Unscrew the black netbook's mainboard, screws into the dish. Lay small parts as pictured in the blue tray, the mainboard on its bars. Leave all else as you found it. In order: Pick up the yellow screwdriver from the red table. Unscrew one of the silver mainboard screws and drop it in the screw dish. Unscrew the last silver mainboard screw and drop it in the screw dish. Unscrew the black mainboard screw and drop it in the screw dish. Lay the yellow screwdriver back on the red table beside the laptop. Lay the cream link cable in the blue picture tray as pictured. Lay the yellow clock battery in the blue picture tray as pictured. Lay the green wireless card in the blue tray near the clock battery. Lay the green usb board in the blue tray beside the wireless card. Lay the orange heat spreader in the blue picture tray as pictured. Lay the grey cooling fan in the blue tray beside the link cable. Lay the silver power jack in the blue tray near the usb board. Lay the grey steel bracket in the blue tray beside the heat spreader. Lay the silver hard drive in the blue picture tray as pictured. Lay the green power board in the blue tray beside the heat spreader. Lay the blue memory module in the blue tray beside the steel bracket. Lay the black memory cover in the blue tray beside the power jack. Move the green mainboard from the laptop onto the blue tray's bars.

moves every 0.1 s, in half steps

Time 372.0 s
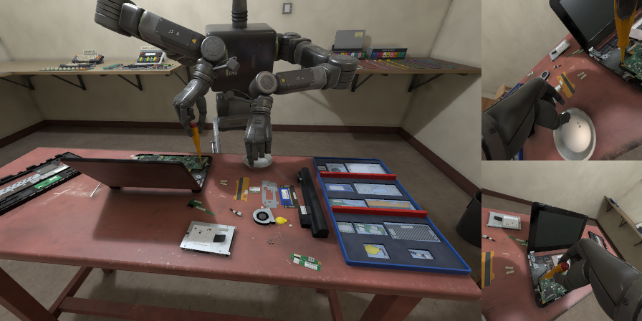C533 R465564393500599489421494440007t515531624i516561626m507545563r490543556l478541551e412492436 L507589391500600500519500598009t515470625i515436626m506457575r490460566l479461560e585537447

R507496504501616501500e603496464
R507498504501614501500e594502472
R506498503501598501500e578502481
R504496502500556500500
hold
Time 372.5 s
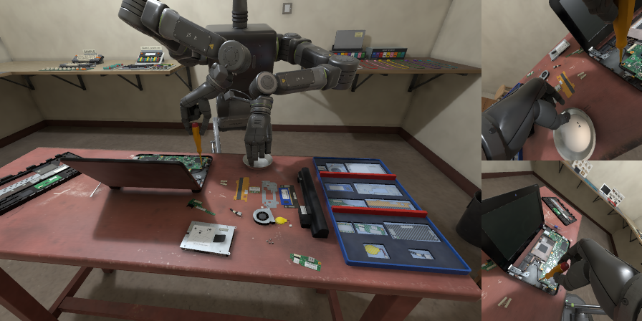C533 R466564393493599493401493511007t515531624i516561626m507545563r490543556l478541551e432491430 L507589391500600500519500598009t515470625i515436626m506457575r490460566l479461560e585537447

hold
hold
hold
hold
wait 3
R500498500503500503500
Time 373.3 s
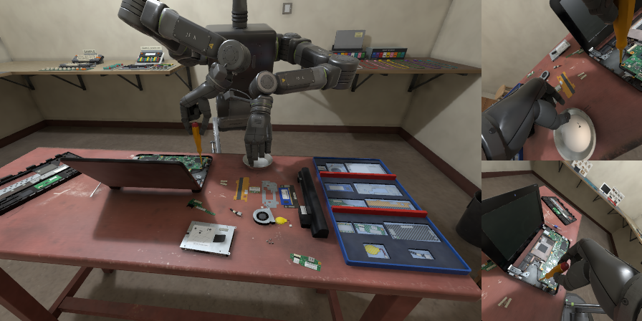C533 R466564393493599493401494510007t515531624i516561626m507545563r490543556l478541551e432491430 L507589391500600500519500598009t515470625i515436626m506457575r490460566l479461560e585537447

R499500499504500507500
hold
hold
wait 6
R500498503
R500502503
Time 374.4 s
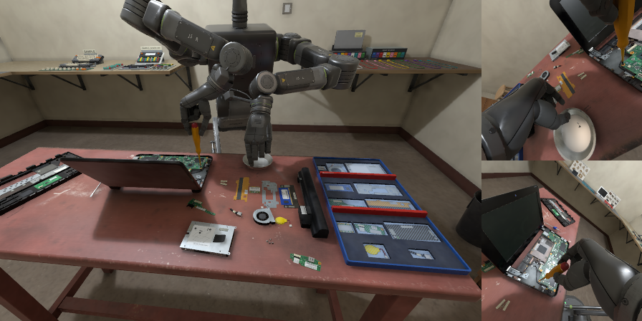C533 R466564393490599495401490510007t515531624i516561626m507545563r490543556l478541551e434492430 L507589391500600500519500598009t515470625i515436626m506457575r490460566l479461560e585537447

R500504503t503509498
R500504503
hold
hold
hold
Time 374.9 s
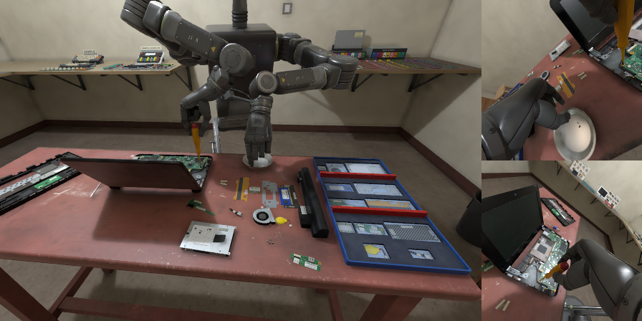C533 R466565393490599494401490510007t517531624i516561626m507545563r490543556l478541551e434492430 L507589391500600500519500598009t515470625i515436626m506457575r490460566l479461560e585537447

hold
hold
Rt500509498i501490497
hold
hold
hold
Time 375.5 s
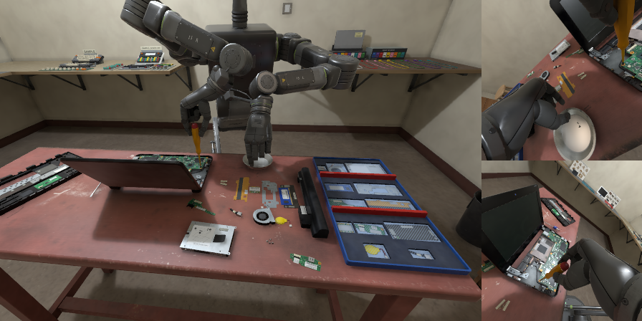C533 R466565393490599494401490510007t516530624i516561626m507545563r490543556l478541551e434492430 L507589391500600500519500598009t515470625i515436626m506457575r490460566l479461560e585537447

hold
hold
hold
hold
hold
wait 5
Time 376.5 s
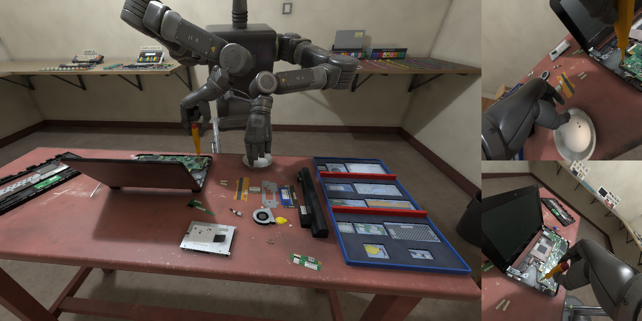C533 R466565393490599494401490510007t516530624i516561626m507545563r490543556l478541551e434492430 L507589391500600500519500598009t515470625i515436626m506457575r490460566l479461560e585537447

hold
hold
R499500501500456500500
R496502501500412500500e453474520
R496502504500388500500
R496500504500384500500
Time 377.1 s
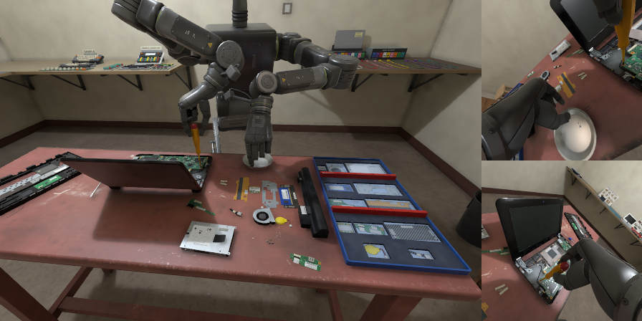C533 R466565392494599490408490462007t516530624i516561626m507545563r490543556l478541551e426488433 L507588391500600500519500598009t515470625i515436626m506457575r490460566l479461560e585536447

R499502501501386499500
R499502499501386499500e378528543
R500502500500384500500e367552551
R499502501500384500500
R497502500500392500500
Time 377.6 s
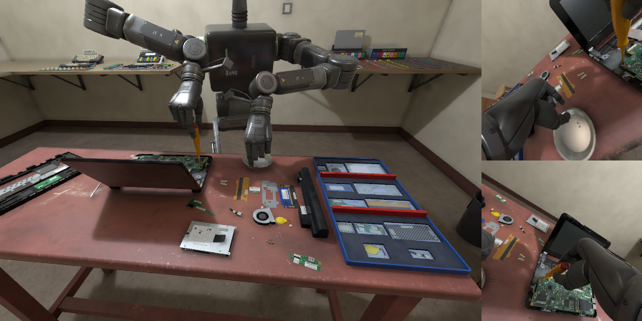C533 R466565392504599490482491402007t516530624i516561626m507545563r490543556l478541551e396495445 L507589391500600500519500598009t515470625i515436626m506457575r490460566l479461560e585537447

R499502501499400499500
R500502500499412499500
R500502500499426499500
R501502499500436500500e482510516
R501502499500438500500
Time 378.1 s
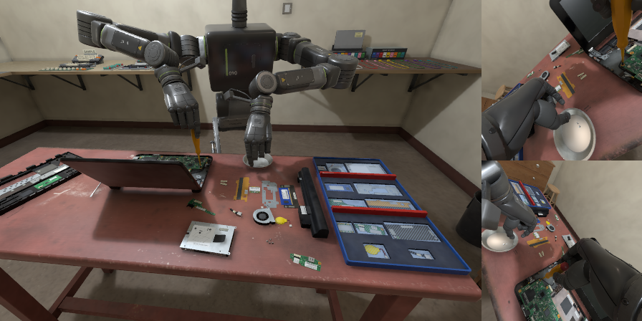C533 R466565392510599495552491415007t516530624i516561626m507545563r490543556l478541551e383502455 L507589391500600500519500598009t515470625i515436626m506457575r490460566l479461560e585537447

R501502499501438499500e490534498
R500502500501438499500t499509498i501490497e492556491 Le500502500
R500502500501436499500e499566482
R503502500500430500500e509562475
R503502500500418500500e527564458
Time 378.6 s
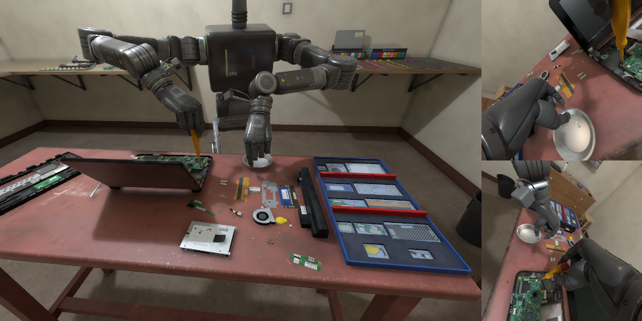C533 R466565391510599502589491456007t515530624i516561626m507545563r490543556l478541551e382513452 L507589391500600500519500598009t515470625i515436626m506457575r490460566l479461560e585537447

R504502502501404499500
R506502503503394497500
R506500503501388499500
R506500503501384499500e606508426
R505500506501384499500
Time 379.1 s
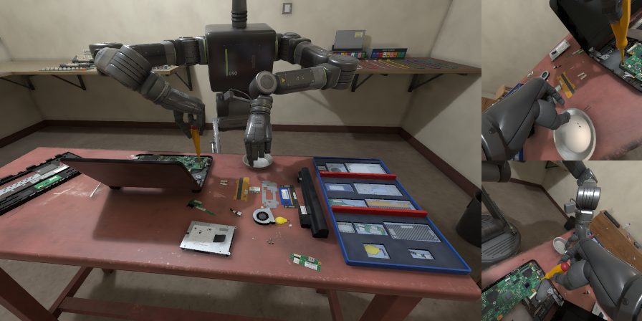C533 R466565392506599510590491544008t515530625i516560626m507545563r490543556l478541551e400521436 L507589391500600500519500598009t515470625i515436626m506457575r490460566l479461560e585537447

R505500506500384500500e622490440
R505500506501386501500e622488452
R504500504501404501500e603472467
R504502504501420501500e587446482
R501500504499430501500t502509497e577428491
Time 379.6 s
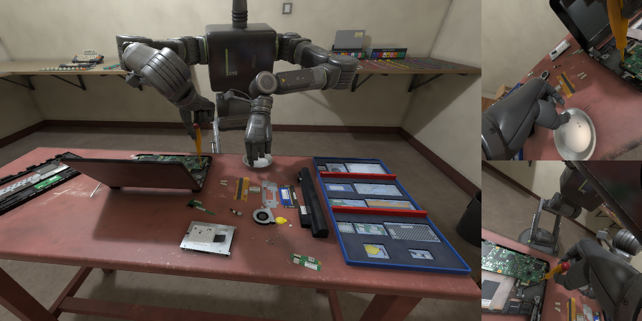C533 R467565392497599511523490597008t515530625i516560626m507545563r490543556l478541551e425515426 L507589391500600500519500598009t515470625i515436626m506457575r490460566l479461560e585537447

R498498504499448501500e562440496
R499500501501474501500
hold
R500500503
hold
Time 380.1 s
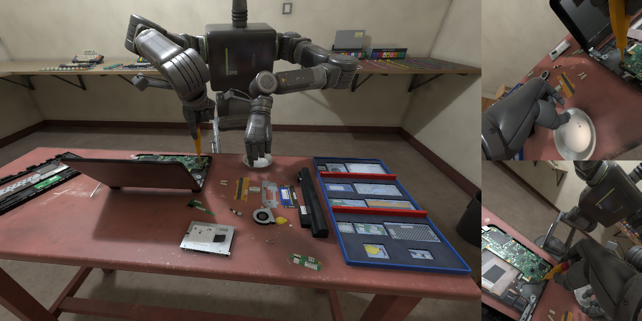C533 R466565392494599510500490599008t516530624i516560626m507545563r490543556l478541551e433507425 L507589391500600500519500598009t515470625i515436626m506457575r490460566l479461560e585537447

hold
hold
hold
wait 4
R500494503
R500490503499506501500e501492501
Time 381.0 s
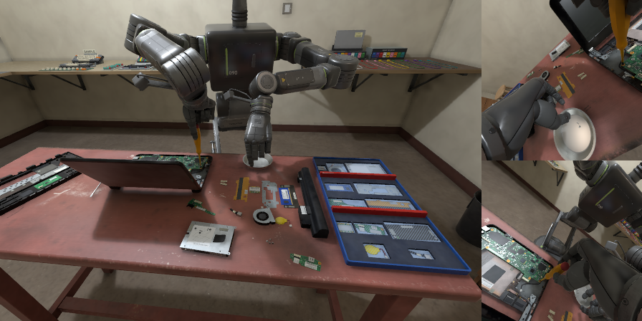C533 R467565392494599510500490599008t516530624i516560626m507545563r490543556l478541551e433507425 L507589391500600500519500598009t515470625i515436626m506457575r490460566l479461560e585537447

R500490500499544501500e476494506
R500494500500586500500e435508512
R497496500499608499500e396524521
R496498501499614499500e379528531
R496496501500616500500e371536547
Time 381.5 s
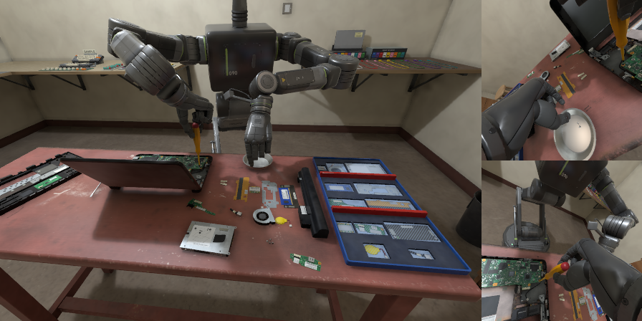C533 R467565392500599511563491577008t516530624i516560626m507545563r490543556l478541551e415509430 L507589391500600500519500598009t515470625i515436626m506457575r490460566l479461560e585537447

R497496500501616499500
R499494501499616499500
R499494501499616499500e400488577
R500494503499608499500
R500496503499598499500e443468562
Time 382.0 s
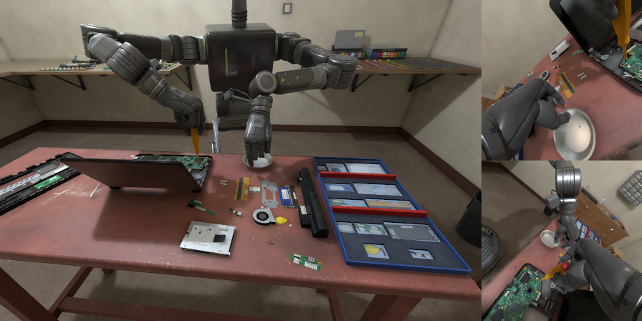C533 R466564391509599506599492490008t516530624i516560626m507545563r490543556l478541551e388510447 L507589391500600500519500598009t515470625i515436626m506457575r490460566l479461560e585537447

R500496503499586499500
R500496503499570499500
R501498504500560500500
R501496504500558500500t500509498
R501496504500556500500
